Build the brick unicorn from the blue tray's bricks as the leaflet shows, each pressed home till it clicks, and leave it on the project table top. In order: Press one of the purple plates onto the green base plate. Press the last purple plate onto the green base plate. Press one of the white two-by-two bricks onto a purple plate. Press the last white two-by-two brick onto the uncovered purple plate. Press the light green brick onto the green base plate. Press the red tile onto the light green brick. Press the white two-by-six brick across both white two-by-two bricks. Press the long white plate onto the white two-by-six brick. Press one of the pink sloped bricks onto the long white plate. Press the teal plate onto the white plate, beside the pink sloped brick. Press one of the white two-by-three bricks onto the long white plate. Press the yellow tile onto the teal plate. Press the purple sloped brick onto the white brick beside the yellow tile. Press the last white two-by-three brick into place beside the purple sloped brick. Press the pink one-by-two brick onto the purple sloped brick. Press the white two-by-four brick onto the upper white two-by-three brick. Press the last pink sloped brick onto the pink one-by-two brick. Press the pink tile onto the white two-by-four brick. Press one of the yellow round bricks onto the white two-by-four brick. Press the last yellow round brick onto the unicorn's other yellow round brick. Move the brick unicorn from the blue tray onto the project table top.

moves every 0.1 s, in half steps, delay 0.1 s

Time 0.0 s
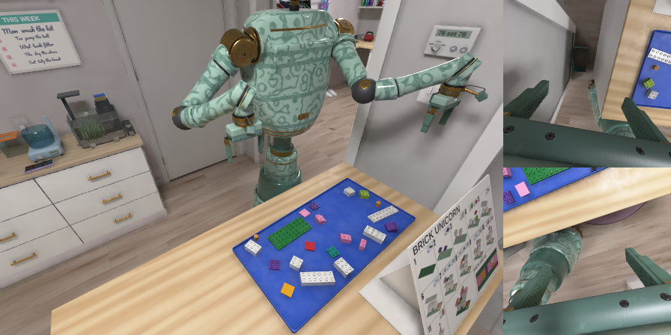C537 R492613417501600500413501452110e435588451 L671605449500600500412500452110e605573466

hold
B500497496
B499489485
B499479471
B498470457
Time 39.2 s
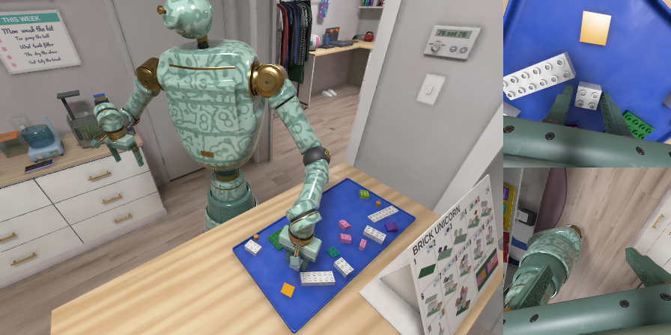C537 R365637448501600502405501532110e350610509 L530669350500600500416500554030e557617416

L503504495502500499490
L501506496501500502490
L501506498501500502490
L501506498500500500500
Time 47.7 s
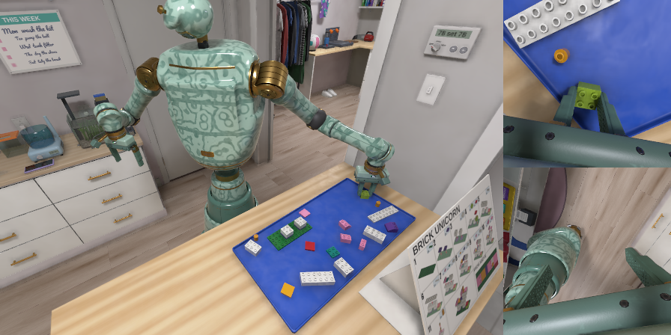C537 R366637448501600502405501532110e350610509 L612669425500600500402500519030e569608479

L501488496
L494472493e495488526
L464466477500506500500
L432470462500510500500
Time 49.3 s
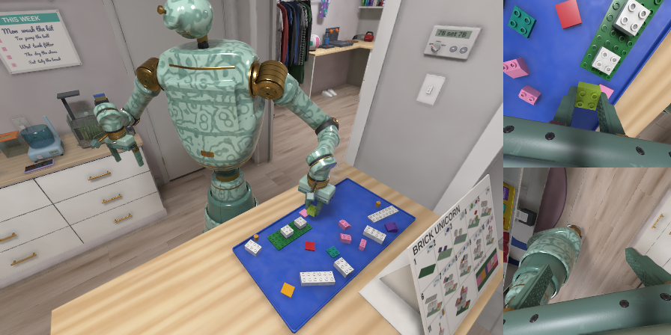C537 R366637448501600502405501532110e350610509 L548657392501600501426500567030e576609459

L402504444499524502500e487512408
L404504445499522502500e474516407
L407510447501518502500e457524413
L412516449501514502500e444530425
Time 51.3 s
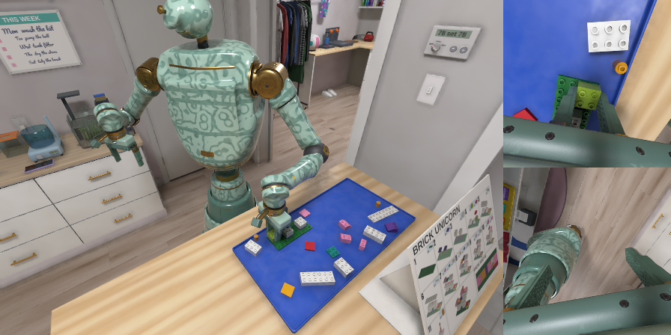C537 R365637448501600502405501532110e350610509 L513666375500600500444500583030e560621429

hold
hold
L501514498
L501520498
L504522499
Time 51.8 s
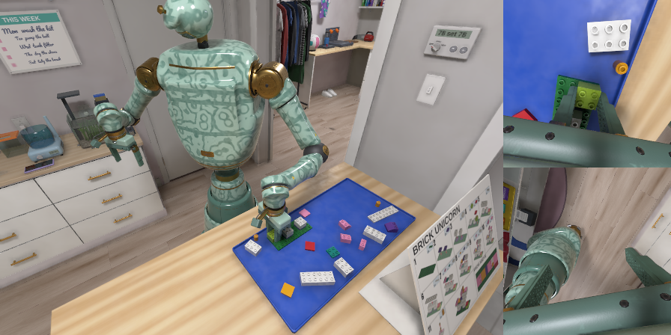C537 R365637448501600502405501532110e350610509 L513667375500600500444500583030e560621429

L504522499e491510513
L504524499502502499500
hold
hold
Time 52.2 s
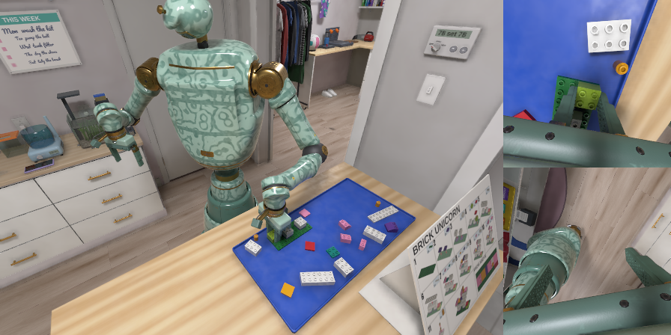C537 R365637448502600502405501532110e350610509 L513667375499600500444499583030e559621429

L501516498
L501508498499500498511
hold
L501504498
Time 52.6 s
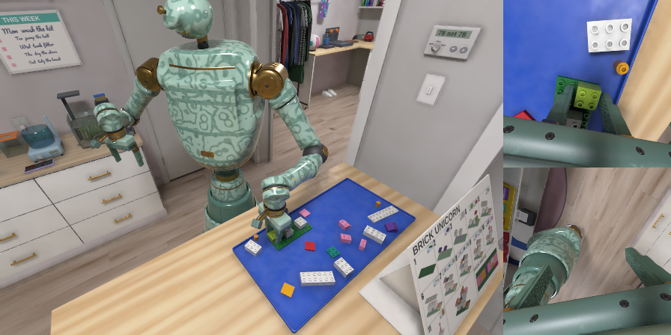C537 R366637448501600502405501532110e350610509 L514667375500600500444500583041e559622429

L501502498500500500500
L501502498
L501490496
L505474494500498500500
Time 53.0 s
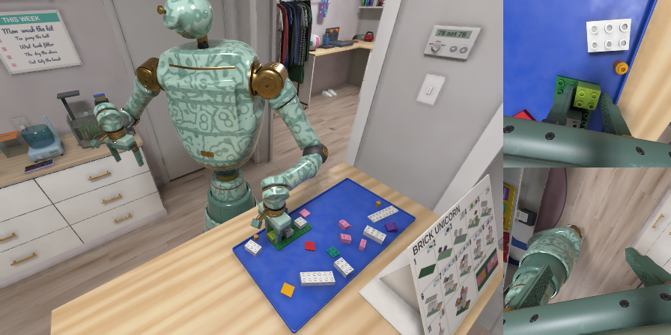C537 R365637448501600502405501532110e350610509 L513667375500600500444500583041e559621430

L524458491500486500500
L550452485500470500503e539468490
L567472480501452502500e539470503
L578492474501436502500e534474511
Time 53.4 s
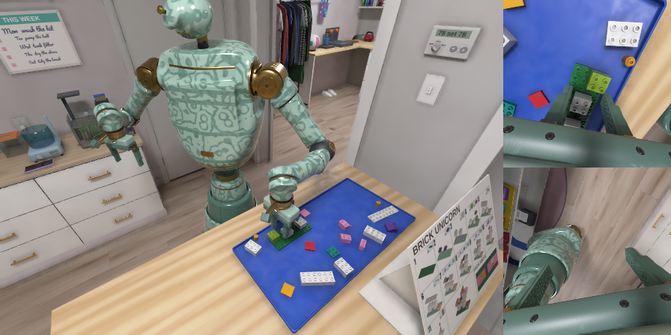C537 R365637448501600502405501532110e350610509 L518658373500600500435500576043e565617427

L584504473502430499500e529478514
L581506471500432500500e525482515
L574516476500450500500e515492516
L561526480500470500500
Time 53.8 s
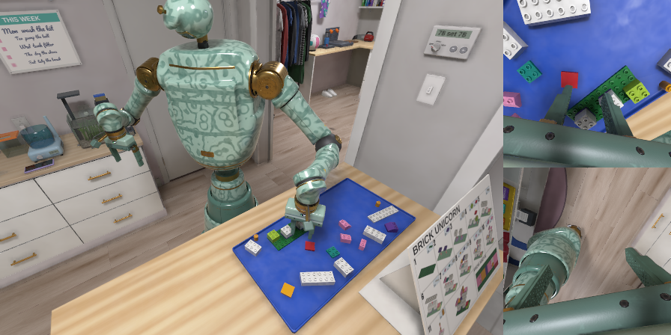C537 R366637448502600502405501532110e350610509 L538657367499600500405499531044e570613430

L536530487499486498500
L516528491
hold
L501508498
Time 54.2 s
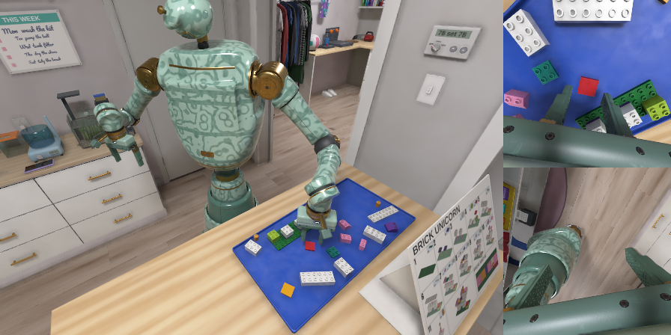C537 R366637448501600502405501532110e350610509 L544662366500600500402500521044e570614432

L501506498500500500500
hold
hold
L501514498
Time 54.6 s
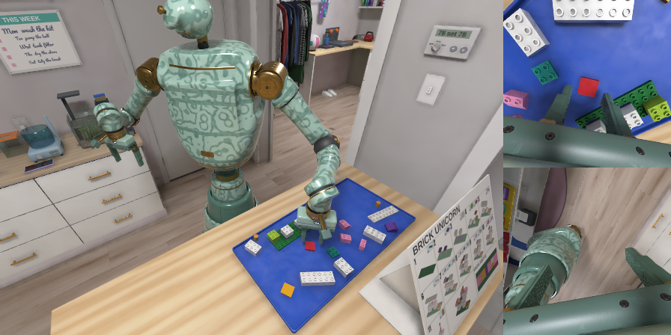C537 R366637448501600502405501532110e350610509 L544662366500600500402500521044e569614432

L500526500
L502536499
L503538497
L501530496e488512514
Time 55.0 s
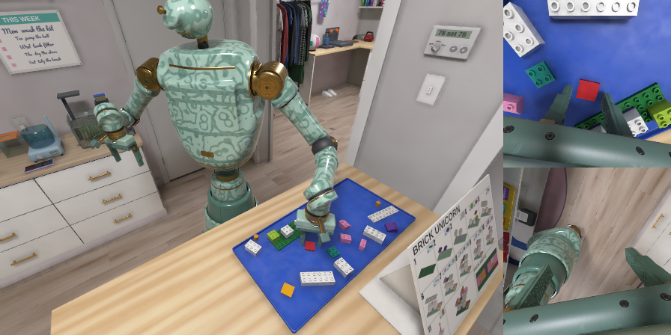C537 R365637448501600502405501532110e350610509 L544667366500600500402500521044e568616433

L501520496
hold
L503506497
hold
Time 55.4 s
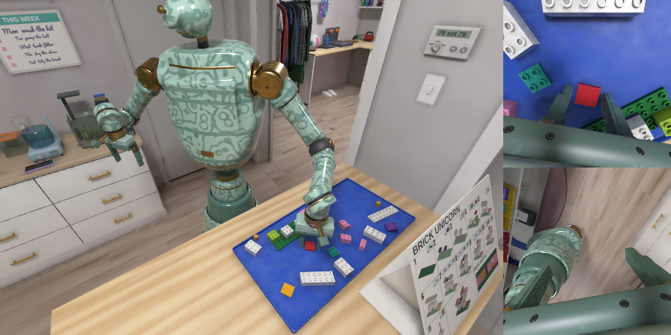C537 R365637448501600502405501532110e350610509 L544670366500600500402500522044e566618433

hold
L501506498500500500460
L501506498500500500460
L501504496500500500460
L501504496500500500490
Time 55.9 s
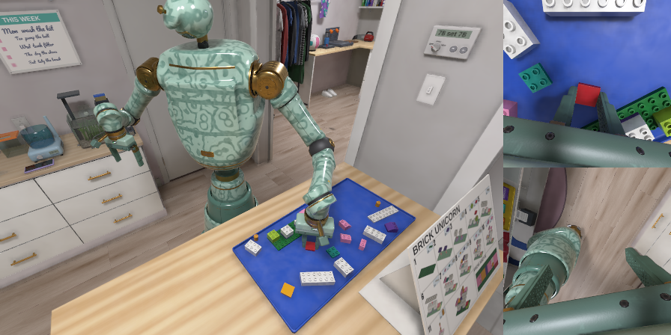C537 R366637448501600502405501532110e350610509 L544670366500600500402500522030e566618434

L503504497500500500490
L503506497500500500490
hold
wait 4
L501488498
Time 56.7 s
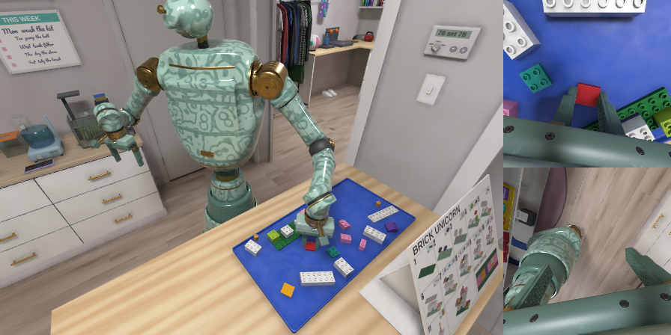C537 R366637448501600502405501532110e350610509 L544670366500600499402500522030e566618434

L498470499502504499500
L484452501502522499500
L466444506501542502500
L438462515501558502500e509490489
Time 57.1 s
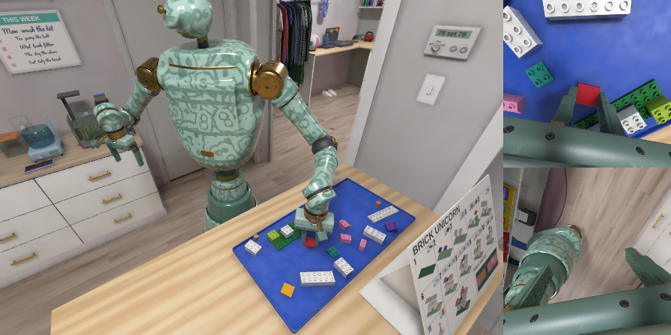C537 R366637448501600502405501532110e350610509 L542663367500600500404500528030e569615432

L415490522502568499500e488508487
L405504524500568500500e477516486
L411508523500560500500e475516485
L428514517501542502500e473518487
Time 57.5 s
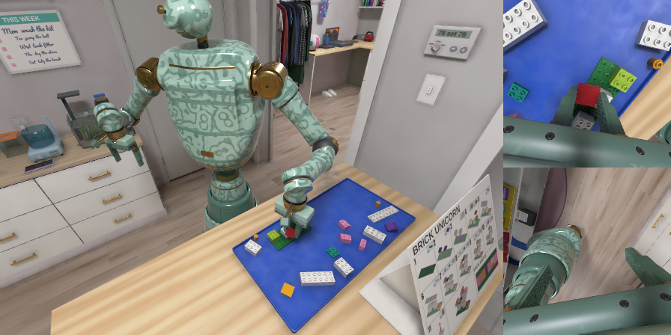C537 R365637448501600502405501532110e350610509 L525658371500600499427501569030e567616429

L451520511501522502500e475518495
L476520505501508502500e484512503
L494516500
L501512498500500500500
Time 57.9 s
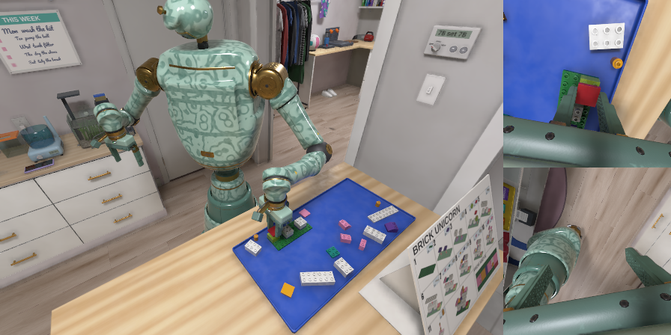C537 R365637448501600502405501532110e350610509 L514660375499600499444500583030e562619428

hold
hold
hold
L503510497
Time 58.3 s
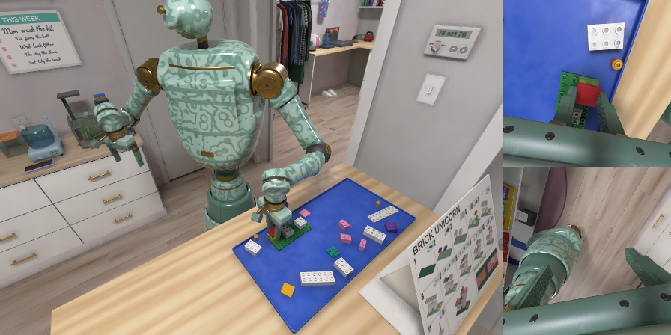C537 R365637448501600502405501532110e350610509 L514661375499600499444500583030e561620428

L503514497
L501516498
L501516496
hold
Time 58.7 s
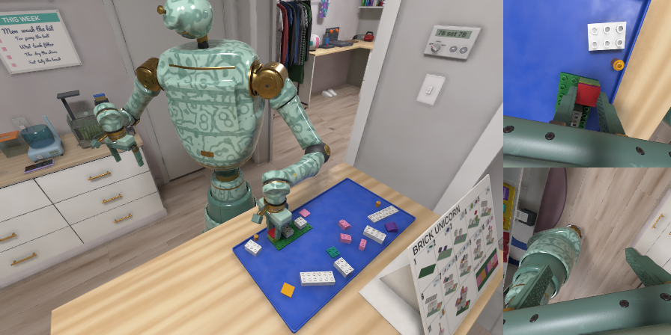C537 R366637448501600502405501532110e350610509 L514663375499600499444500583030e561620429

hold
hold
L501514498
L501520498
L504522499
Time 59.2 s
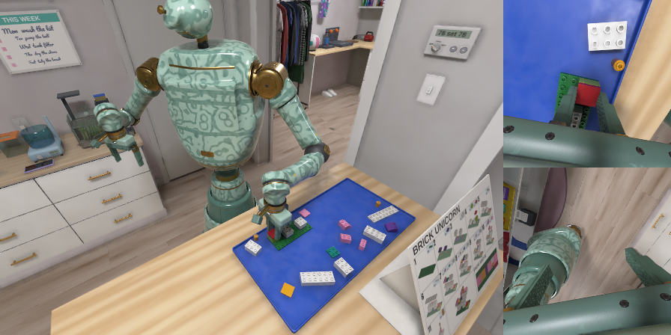C537 R366637448501600502405501532110e350610509 L514663375499600499444500583030e561620429

L504522499
L504524499
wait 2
L501516498
L501508498502500499511
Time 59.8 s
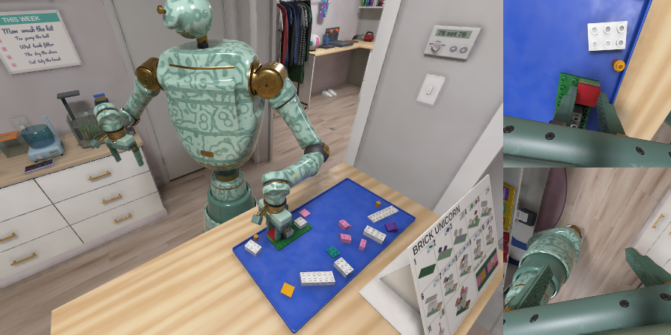C537 R365637448502600502405501532110e350610509 L514663375499600499444501583030e561620429

hold
L503502495
L505486494e503496497
L510474484500504500500e509490487
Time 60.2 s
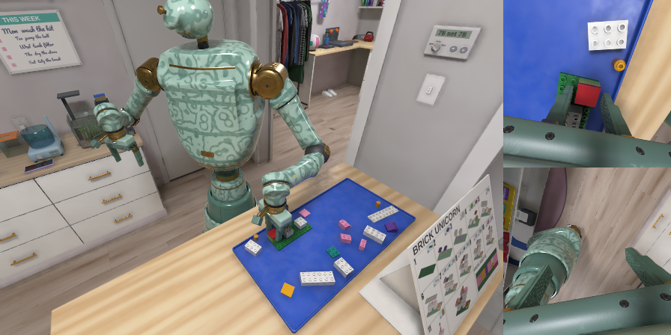C537 R366637448501600502405501532110e350610509 L514663375500600500444500583041e561620429

L531478457500514500500e511484476
L554486429500526500503e509480468
L566494415502538499500e502482464
L569504410502544499500e493488462
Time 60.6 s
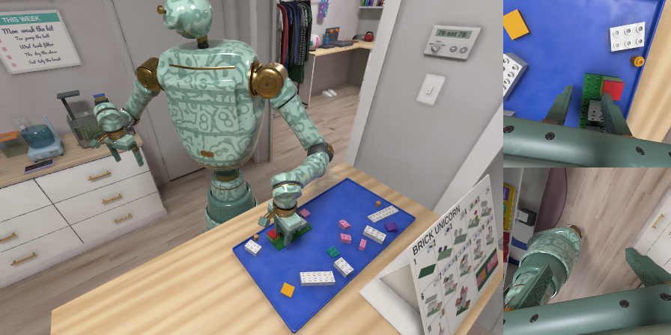C537 R365637448501600502405501532110e350610509 L522658364499600499456500590044e562617424

L570510408500548500500e488490460
L569514410499546498500e487488458
L562516421499536498500e486486460
L553516432499526498500e488486466
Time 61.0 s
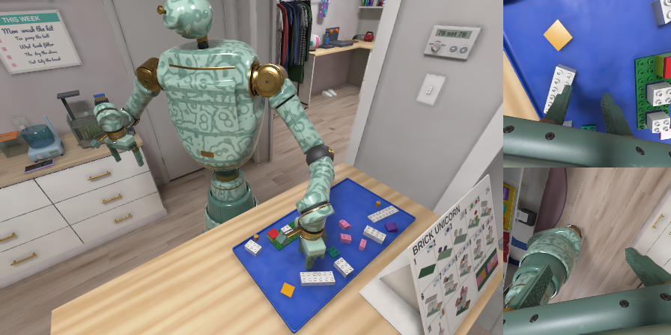C537 R366637448501600502405501532110e350610509 L536659346500600501488499599044e559615414

L538516451498516499500
L522518470
L512514484
L505508490500500500500
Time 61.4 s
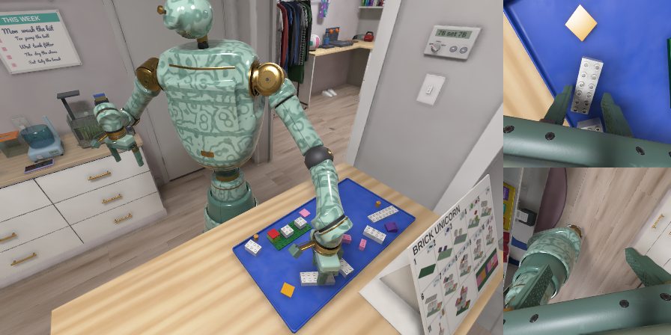C537 R366637448501600502405501532110e350610509 L543662338500600500498500600044e556612407

hold
hold
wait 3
L502508493
hold
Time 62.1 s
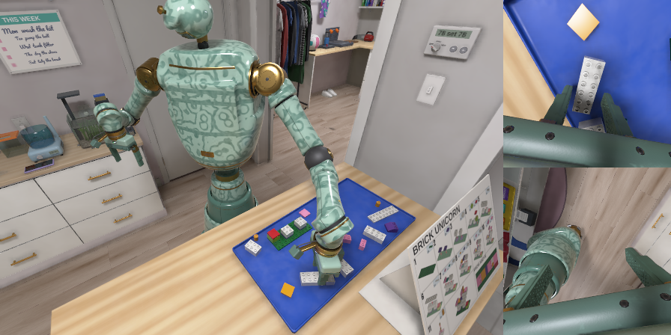C537 R366637448501600502405501532110e350610509 L543662337500600500498500600044e556612406

hold
hold
L501514496
L501524496500502500500
L501530498
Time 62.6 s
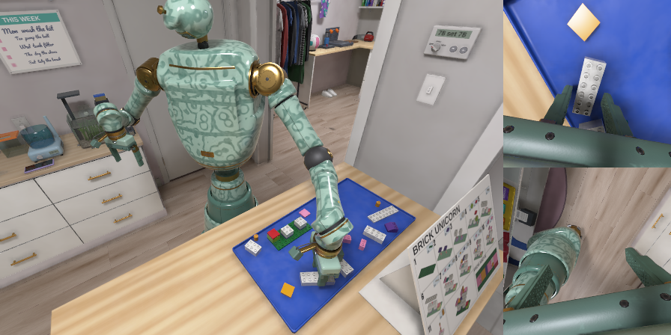C537 R365637448501600502405501532110e350610509 L543663337500600500498500600044e555612406

L503530495
L503526495
L501518496
L501512496
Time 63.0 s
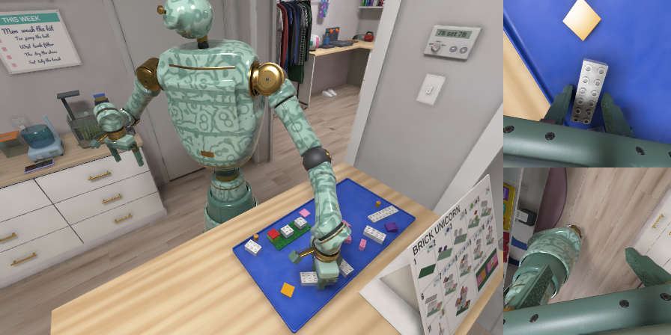C537 R366637448501600502405501532110e350610509 L543668337500600500499500600044e555613407

hold
hold
L503506495500500500460
L503506495500500500460
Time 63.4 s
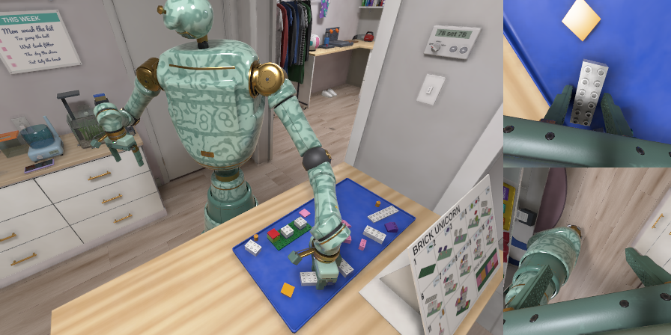C537 R366637448501600502405501532110e350610509 L543669337500600500499500600043e554613407

L503506495500500500469
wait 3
L501490496
L500474500
L494462527500492500500
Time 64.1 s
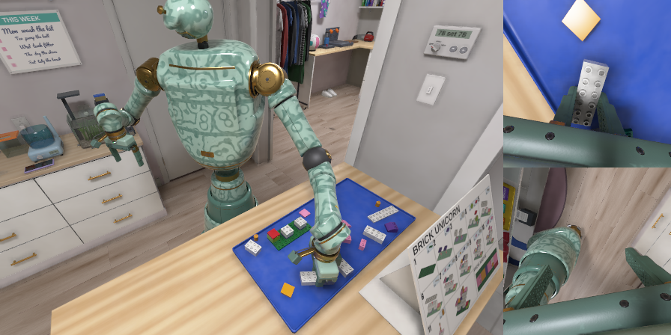C537 R366637448501600502405501532110e350610509 L543667338500600500499500600030e555613407

L488458556502482499500
L484470580502470501500e545508568
L480486592502460501500e546506576
L477494599502454501500e548498577
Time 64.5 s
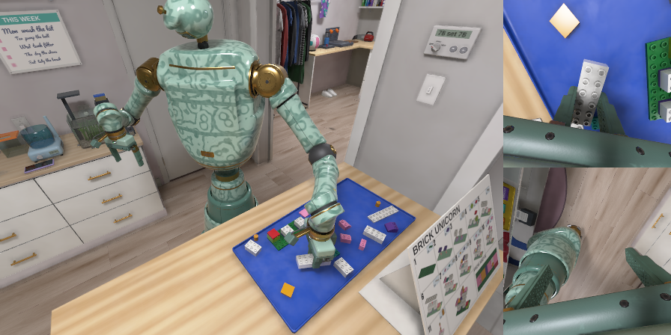C537 R366637448501600502405501532110e350610509 L540658349500600499486501599030e562614416

L477496599502454501500e548490575
L479496596502458501500e545484572
L479498590502464501500e537484566
L484508572502476501500
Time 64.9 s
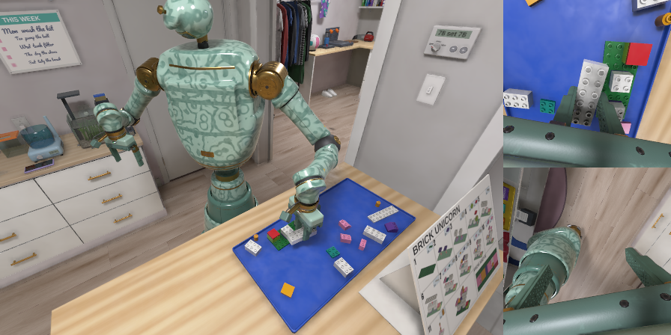C537 R365637448501600502405501532110e350610509 L535656371500600499455501589030e570613432

L490518549502486501500
L497520524
L499516504
L501512498
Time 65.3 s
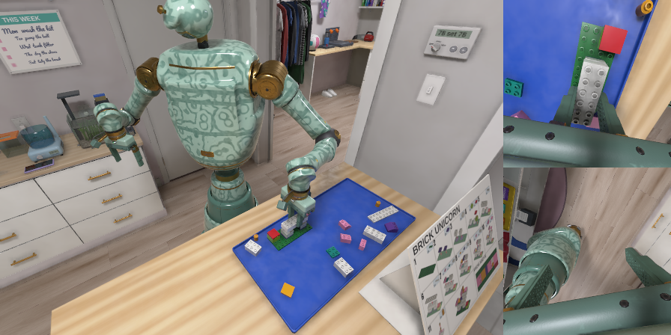C537 R365637448501600502405501532110e350610509 L533657382500600500444500583030e573613441

hold
hold
hold
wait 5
L501508498
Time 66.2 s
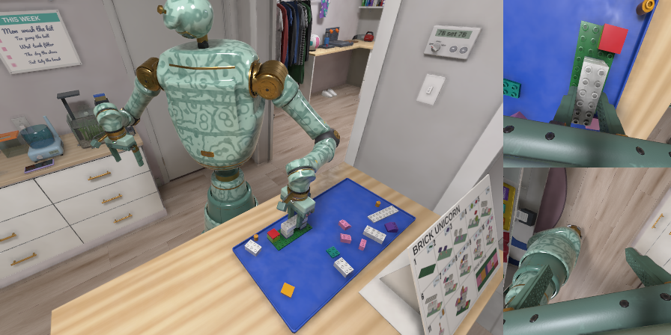C537 R366637448501600502405501532110e350610509 L533658383500600500444500583030e572614441

L501512498
L502516499
L503516497
L503512497
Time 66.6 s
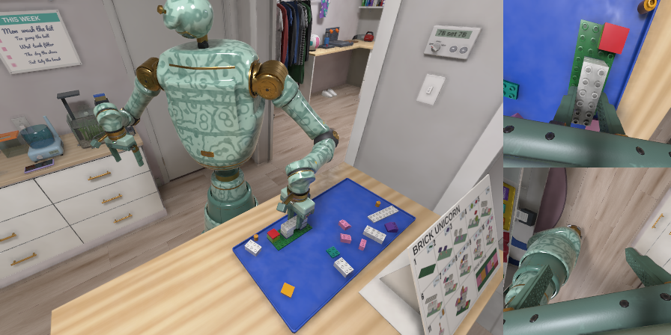C537 R365637448501600502405501532110e350610509 L532660383500600500444500583030e572614442

hold
hold
L503520497
L504526499
L504530501e487516519
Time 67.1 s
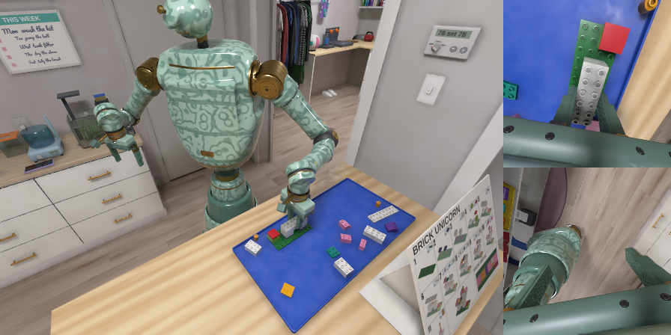C537 R365637448502600502405501532110e350610509 L532660383500600500444500583030e571614442

L504532501
L504534501
hold
hold
L504522499
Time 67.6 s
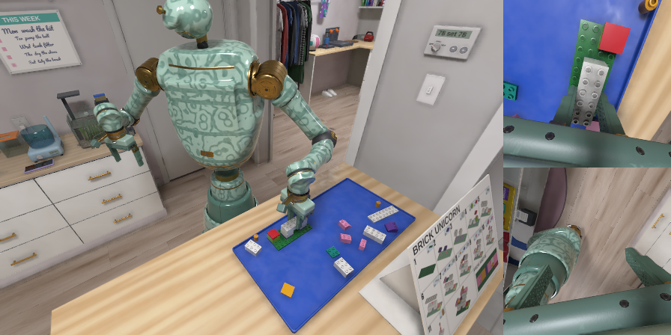C537 R365637449502600502405501532110e350610509 L532661383500600500444500583030e571615442

L503510497502500499511
L503508497
hold
L499502498
